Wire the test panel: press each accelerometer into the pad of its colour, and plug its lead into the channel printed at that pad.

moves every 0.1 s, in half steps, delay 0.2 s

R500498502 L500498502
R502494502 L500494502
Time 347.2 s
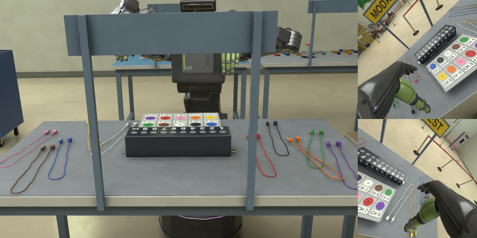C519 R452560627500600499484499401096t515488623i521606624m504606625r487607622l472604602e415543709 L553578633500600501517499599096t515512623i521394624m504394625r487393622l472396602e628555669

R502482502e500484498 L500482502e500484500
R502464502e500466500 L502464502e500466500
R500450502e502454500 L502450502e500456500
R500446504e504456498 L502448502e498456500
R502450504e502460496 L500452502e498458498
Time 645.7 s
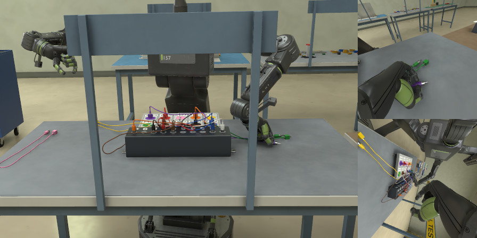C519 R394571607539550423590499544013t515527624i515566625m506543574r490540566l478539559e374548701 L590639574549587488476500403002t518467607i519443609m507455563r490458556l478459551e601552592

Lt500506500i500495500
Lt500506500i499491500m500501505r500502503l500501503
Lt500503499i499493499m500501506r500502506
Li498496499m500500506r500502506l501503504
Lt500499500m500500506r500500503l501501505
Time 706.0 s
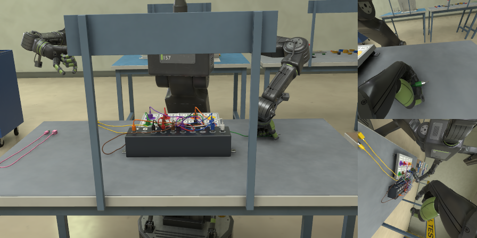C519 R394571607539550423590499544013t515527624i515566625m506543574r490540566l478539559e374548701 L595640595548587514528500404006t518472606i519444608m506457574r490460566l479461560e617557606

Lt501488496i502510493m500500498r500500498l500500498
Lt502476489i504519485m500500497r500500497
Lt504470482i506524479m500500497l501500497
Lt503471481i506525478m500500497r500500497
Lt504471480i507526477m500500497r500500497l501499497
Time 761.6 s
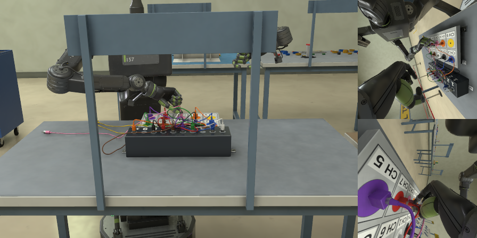C519 R502620623570563465545499589000t514536624i516554625m506544572r490541564l479539558e391575590 L565572602457550425587500451013t518473606i517433608m506457574r490460566l478461559e590544696

Rm500500497l501500497
Rm500500497r500500497l500500498
hold
R496520496t503515495i503483493m500500498l500500499
R494512496t501505498i501494498m500500501r500500501
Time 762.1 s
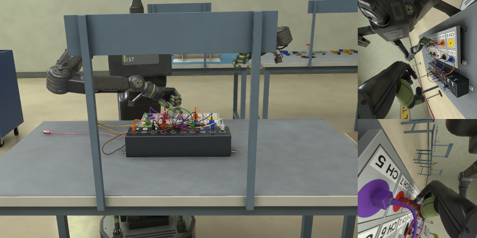C519 R502620623570562465545499589000t513538623i516554625m506544568r490540560l479539555e390576590 L565572603457550425587500451013t518473606i517433608m506457574r490460566l478461559e590544696

R494502496t500499500i500501500l501500501e506488494
R496500496t500496500i500503500
R494500500t500494500i500504499
R484490505t501491501i499509499m500500502r500500502l500500502
R471476512t501495501i499509499m500499503
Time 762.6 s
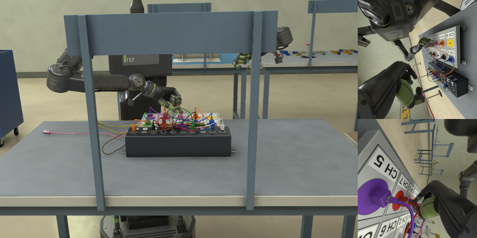C519 R502619623569564465545500589000t513536623i516557626m506544568r491540561l479539555e391574589 L565572602457550425587500451013t518473606i517433608m506457574r490460566l478461559e590544696

R458458521t501497501m500499504
R450448526t501499500i500501500r499500502l500500502e462478503
R454442525m500500502e466468499
R462444519m500501502r500500502l500500502e474466498
R475454512r500500502l500500502e484470497
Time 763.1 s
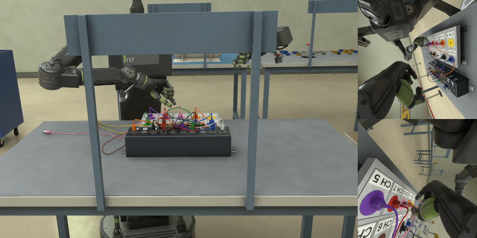C519 R492610627569564465545500589011t514529624i515566625m506543573r490540563l479539557e383571590 L565572602457550425587500451013t518473606i517433608m506457574r490460566l478461559e590544696

R485468509e492480497
R492484505e498488498
Re500494498
hold
hold
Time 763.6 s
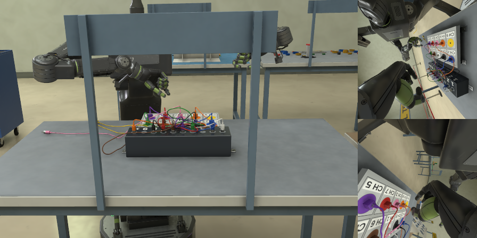C519 R488602629569564465545500589011t515529624i515565625m507544574r490540566l479539560e379565590 L565572602457550425587500451013t518473606i517433608m506457574r490460566l478461559e590544696

B500503495
B501511481
B503522463
B505530449
B506534445
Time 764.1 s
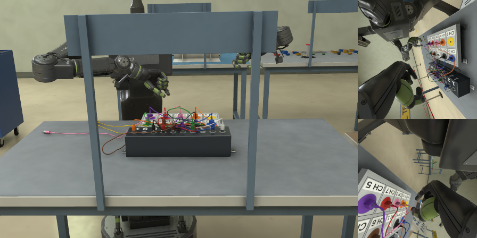C519 R488601629568564463549500587011t515529624i515565625m507544574r490540566l479539560e379565591 L564571599455550426585500448013t518473606i517433608m506457574r490460566l478461559e592544693

B505532448
B504524460
B502512478
hold
hold
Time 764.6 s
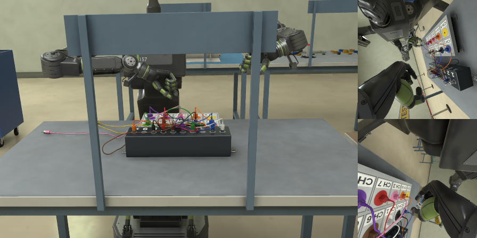C519 R496602623559564451563500577011t515529624i515565625m507544574r490540566l479539560e379565607 L565573580442550436575501433013t518473606i517433608m506457574r490460566l478461559e608544668

hold
hold
hold
hold
hold
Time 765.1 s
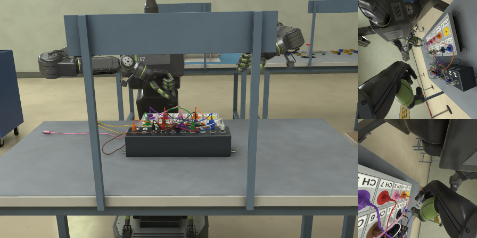C519 R494602623560564451563500577011t515529624i515565625m507544574r490540566l479539560e379565608 L563572580442550436574500433013t518473606i517433608m506457574r490460566l478461559e608544666

hold
hold
hold
Rt500498501i499502501
Rt500489502i499513502
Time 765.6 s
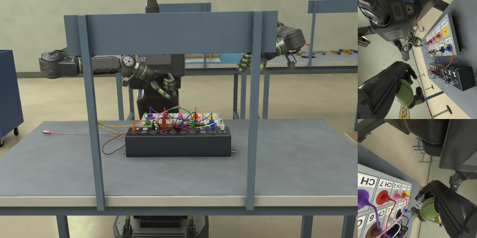C519 R494602623560564451564500577011t515529624i515565625m507544574r490540566l479539560e379565608 L563572580442550436574500433013t518473606i517433608m506457574r490460566l478461559e608544666

Rt500475502i499527502
Rt500466499i500534498
Rt501470497i501527496
hold
hold
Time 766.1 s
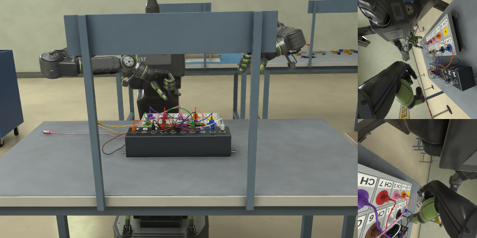C519 R494602623559564451564500577055t514500626i514596626m507544574r490540566l479539560e379565607 L563572580442550436574500433013t518473606i517433608m506457574r490460566l478461559e608544666

hold
hold
R476498500504498506500t500508501i500485501
R450498498507498513500t500511501i500482497
R426498494511496519500t500513500i500484495e452404520
R410498491514496523500t500511496i501486483
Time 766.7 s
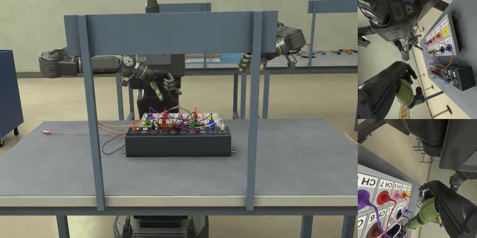C519 R492602623559566452563500578068t515490624i515602624m506544574r490540566l479539560e378562608 L564572580442550436574500433013t518473606i517433608m506457574r490460566l478461559e608544666

R403496489516498525500t500511490i501489486e436436553
R400496490516496525500t500513483i501490490e433480563
R396498492518494527500t500511486i501490498
R394498490518494527500t501511491i501495499
R392498492518494527500t501510497i501495500
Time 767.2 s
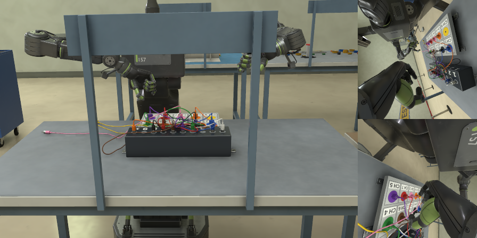C519 R469602621545581463561503579034t516511615i516576608m506544574r490540566l479539560e362545620 L563572580442550436574500433013t518473606i517433608m506457574r490460566l478461559e608544666

R392496492518494529500t500502499i500497499
R392498490518494529500t500501499i501494498m500500498r500500499l500500498
R393500488518494529500t500501500i500499500m500499500r500500501l501500500
R391500488518496529500 L498498502
R390500490518496531500t500504500m500500501r500500501l500500501e490490523
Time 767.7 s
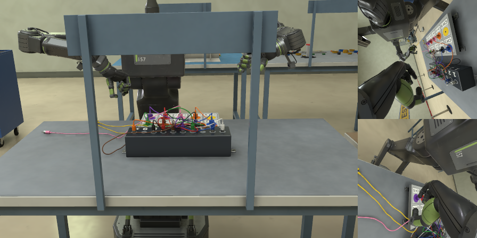C519 R440602618525595479556504583019t516521606i517567607m507544574r490540566l479539559e350544635 L563572580442550436574500433013t518473606i517433608m506457574r490460566l478461559e608544666

R390500490518496531500t500503499i500497499m500500499r500500499l500500499e495490516
R393500488518494529500t501501500i500500501m500501500r500500499l500499500e497494510
R393502488518494529500t501501500i500501500l501500500e497496508
R391506488518496531500m500500501r500500501l500500501e500494504
R394518490518496533500e502494496
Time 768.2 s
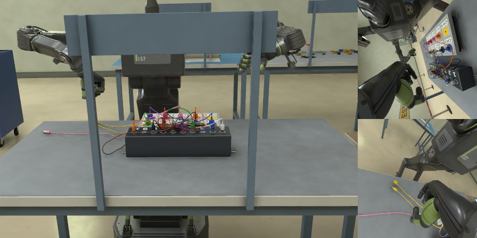C519 R411603616500600496551504586014t517526606i517566607m507543574r490540566l479539559e347542642 L563572580442550435574500433013t518473606i517433608m506457574r490460566l478461559e608544666

R402534491520494534500e510504479
R419558490520494534500
R432580491520494534500
R448588494518494531500
R460584497514494525500
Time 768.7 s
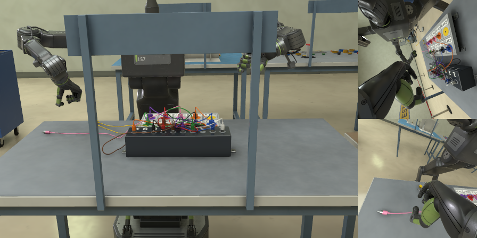C519 R384610614473596512547502588014t518526606i517568607m507543575r490540566l478539560e348543640 L563572580442550435574500433013t518473606i517433608m506457574r490460566l478461559e608544666

R474566498509496517500
R488546501
R496526502
hold
R500500502
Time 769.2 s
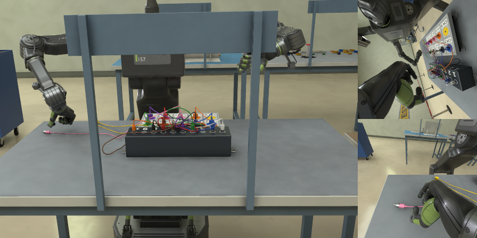C519 R374630613455587522544499590014t518526606i517568607m507543575r490540566l478539560e354550629 L563572580442550436574500433013t518473606i517433608m506457574r490460566l478461559e608544666

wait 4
R500498502
hold
R500498500
hold
hold
R487504507500492500500
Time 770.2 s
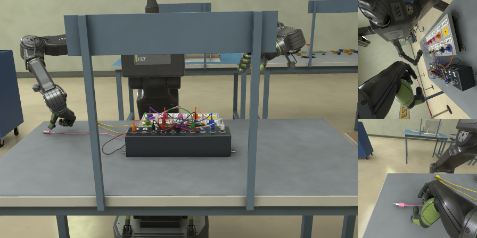C519 R374631613455587522543500590014t518526606i517568607m507543575r490540566l478539560e354551629 L563572580442550436574500433013t518473606i517433608m506457574r490460566l478461559e608544666

R475510512500482500500
R463516517500476500500
R456520519500472500500
R461524515500476500500
R471526512500484500500
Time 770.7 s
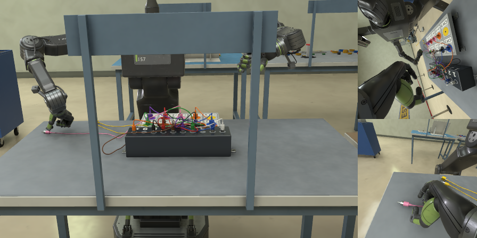C519 R370633614453587517533500594014t518526606i517568607m507543575r490540566l478539560e353551631 L563572580442550436574500433013t518473606i517433608m506457574r490460566l478461559e608544666

R483524507500492500500
R494520504
R498512502
hold
Rt499500501
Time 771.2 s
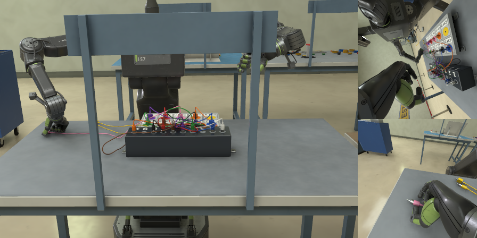C519 R363640616451587510520500598014t518526606i517568607m507543575r490540566l478539560e352554632 L563572580442550436574500433013t518473606i517433608m506457574r490460566l478461559e608544666

hold
Rt499504501i500496501
Rt500505500
Ri500495500
Ri501495500
Ri501495500
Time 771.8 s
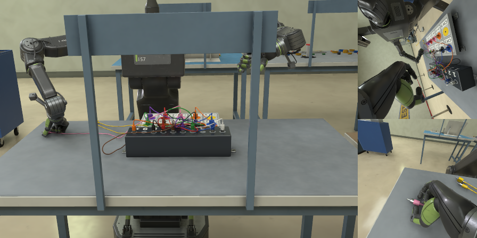C519 R363640616451587510520500598011t518528607i517565608m507543574r490540566l478539560e352554632 L563572580442550436574500433013t518473606i517433608m506457574r490460566l478461559e608544666

Rt500501500i501495500
Rt499497500i500495500
Ri500495500
Ri500495500
Ri501495500
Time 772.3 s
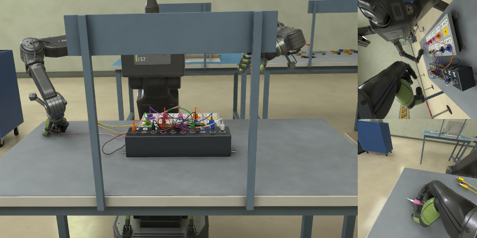C519 R363640616451587510520500598005t518531606i518559608m507543574r490540566l478539560e352554632 L563572580442550436574500433013t518473606i517433608m506457574r490460566l478461559e608544666

Ri501495500
Rt501511496i502490493m500500498r500500498l500500498
Rt502523490i504481485m500500497r500500497l501500497
Rt503527485i505478481m500500497
Rt504528482i506476479m500500497r500500497l501501497
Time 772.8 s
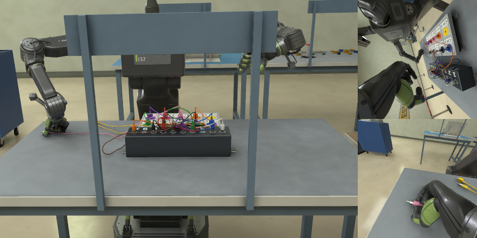C519 R363640617451587510520500598005t517529606i519554609m507543574r490540566l478539560e352554632 L563572580442550436574500433013t518473606i517433608m506457574r490460566l478461559e608544666

Rt504528480i507475477m500500497r500500497
Rm500500497l501500498
Rm500500497r500500497l500500498
hold
R500496504t503525481i507473476m500500497r500501497l500500498
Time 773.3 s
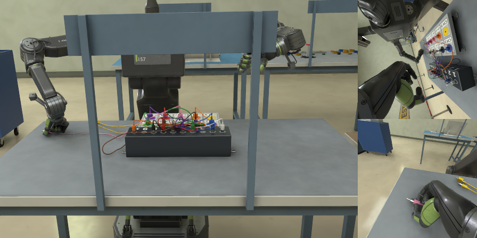C519 R363640616451587510520500598000t518534606i519555608m507544569r490540561l479540555e352554632 L563572580442550436574500433013t518473606i517433608m506457574r490460566l478461559e608544666

R500476504
R502450500498500498500t503523482i507473477m500500497r500501497l500501498
R514420495495500490500t502519486i506476481m500500497l500501498
R527402492493502481500t501515490i505479485r500501497l500501498
R533390488494502477500t500511493i504483489m500501497l500501498
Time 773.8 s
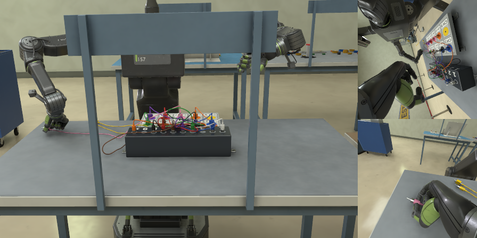C519 R363635616452587510520500598000t518535606i519556608m507544565r490541558l479540553e351552634 L563572580442550436574500433013t518473606i517433608m506457574r490460566l478461559e608544666

R535386489494502475500t501514490i505480486m500501499r499501499
R541386487494502475500t501518488i505478483m500502499r499502500l500501500
R549390486494502473500t502521485i506476480m500501500e499464510
R563400483492504471500t503523483i507474478
R578414480492504471500t503526481i507473475m500500501
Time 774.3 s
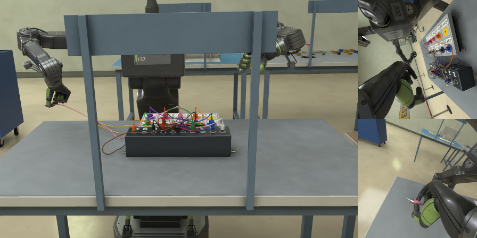C519 R373606613471596504522502598001t518534607i519555609m507545562r490542555l478542550e346543644 L563572580442550436574500433013t518473606i517433608m506457574r490460566l478461559e608544666

R592436477492502471500
R604454474492502469500t503525481
R610474476492504471500
R614490477492504473500e530486452
R614498477492502473500e534490448
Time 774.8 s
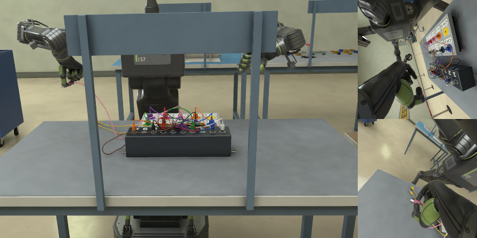C519 R397586606498600497525504597001t518535606i519556608m507545562r490543556l478542551e349536639 L563572580442550436574500433013t518473606i517433608m506457574r490460566l478461559e608544666

R616500477492502473500e536494449
R616502477492502471500e540502447
R616502475492504471500e542502449
R616502475492504473500
R616502475492502473500
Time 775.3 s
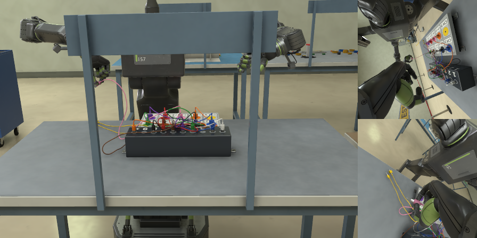C519 R429585599521597490528504596001t518535606i518556609m507545563r490543556l478542551e359533625 L563572580442550436574500433013t518473606i517433608m506457574r490460566l478461559e608544666

R616502475492502471500
R616502475492504471500
R616504477492504473500
R616504477492502473500
R616502475490502473500
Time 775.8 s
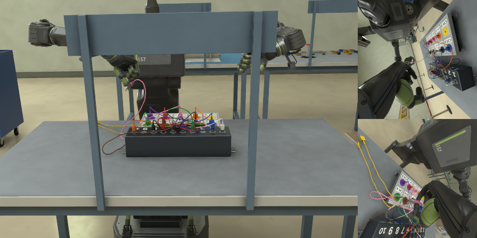C519 R461585591543589483531503595001t518535606i518556609m507545563r490543556l478542551e372536611 L563572580442550436574500433013t518473606i517433608m506457574r490460566l478461559e608544666

R618502475490504471500
R618502475492504471500e573526465
R616504475492502473500e579532468
R615508469490502473500e582540472
R609512460490504471500e582552478 Le500502498
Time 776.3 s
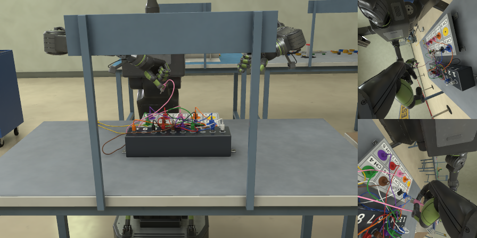C519 R494585584562575476534502594001t518535606i518556609m507545563r490543556l478542551e390543601 L563572580442550436574500433013t518473606i517433608m506457574r490460566l478461559e608544666

R591526439490504471500
R572534419490504469500
R551542412492504473500
R532544420494502477500
R518542447495502486500
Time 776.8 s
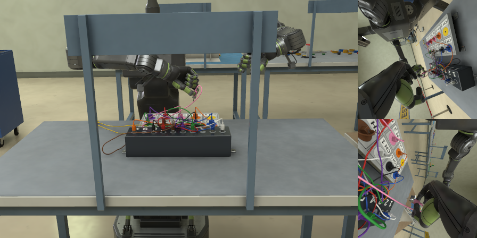C519 R521589569578555470536501593001t518535606i518556609m507545563r490543556l478542551e412558596 L564572580442550435574500433013t518473606i517433608m506457574r490460566l478461559e608544666

R508538477497502492500
R500522494i507472476
R496506502498502500500t503523484i506474480m500500499r500500499l500500499
R496498502t502519488i505477485m500501498r500501498l500501498
Rt501515491i504480488l500501499
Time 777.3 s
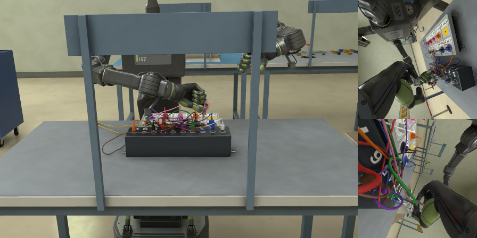C519 R526599557583545467537499593001t518535606i518556609m507545563r490543556l478542551e423569597 L564572580442550436574500433013t518473606i517433608m506457574r490460566l478461559e608543667

R498500502t501514492i504482489
R496512504i504482488m500499501r500500501l501499501
R494526506
R492536503
R492538503
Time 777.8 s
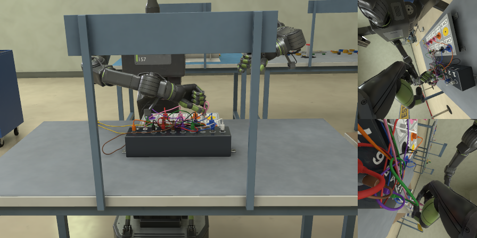C519 R526600556583545466537500593002t518534607i518555609m507546561r490544554l478543549e423569598 L563572580442550436574500433013t518473606i517433608m506457574r490460566l478461559e608544667

R494532504
R496524504
R498514504
R500506502
R498502494
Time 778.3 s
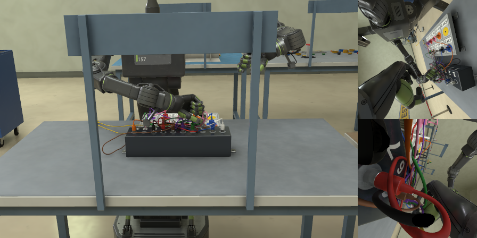C519 R525609557583545466537500593002t518533607i518555609m507545562r490544555l478542550e423574599 L563572580442550436574500433013t518473606i517433608m506457574r490460566l478461559e608544667

R497500486
R497498482
R497496482
R497496482
R497496482
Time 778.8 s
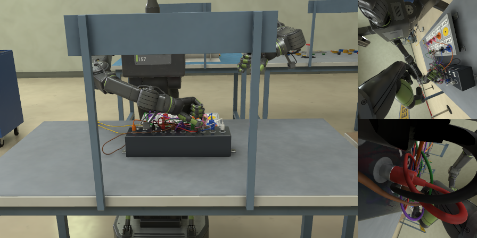C519 R525611554583545466538500593002t518533607i518555609m507545562r490544555l478542550e427574599 L563572580442550436574500433013t518473606i517433608m506457574r490460566l478461559e608544666

R497496482
R495498482
R495498482t501517490i504481487m500500501l500500501
R495496484t502520488i505478485r500499500
R497482492t502523485i506476481
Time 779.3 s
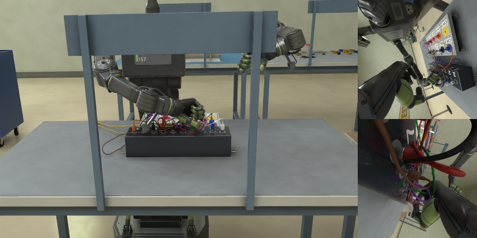C519 R524611548583545467537500593002t518534607i518555609m507545562r490544555l478542550e434572600 L563572580442550436574500433013t518473606i517433608m506457574r490460566l478461559e608544666

R496472504t502525483i506474479
R496470524t502527481i507472476
R499476542t502524484i506475480m500500499r500501500
R498484548t501520488i505478484m500501498r500501499l500501499
R499490540t501516491i504481488
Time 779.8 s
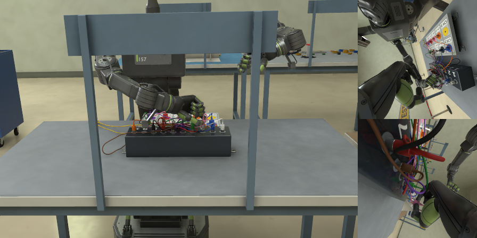C519 R524607547583545466538500593001t519534607i519555609m507545563r490543556l478542551e433570599 L564572580442550436574500433013t518473606i517433608m506457574r490460566l478461559e608544666

R500494522t501515491i504482488
Rm500499501l501499500
hold
hold
R498496504
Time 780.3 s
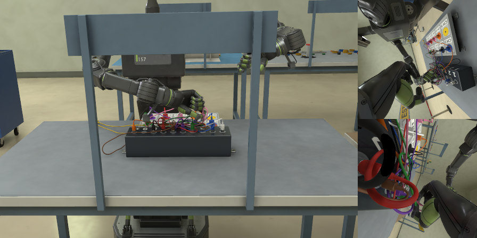C519 R525604555583545466538500593002t519534607i518555610m507546561r490544555l478543550e424571598 L564572580442550436574500433013t518473606i517433608m506457574r490460566l478461559e608544666

hold
R498488504
R498472502
R498456502
R498444502
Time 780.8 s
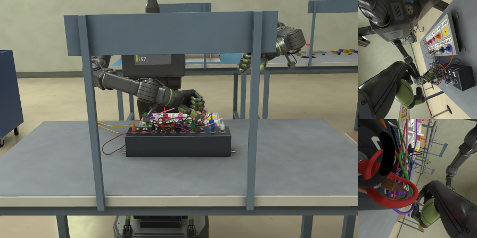C519 R525604555583545466538500593001t519534607i518555610m507545562r490544555l478542550e423571598 L563572580442550436574500433013t518473606i517433608m506457574r490460566l478461559e608544667

R498446502
R498458504
R498474504
hold
hold
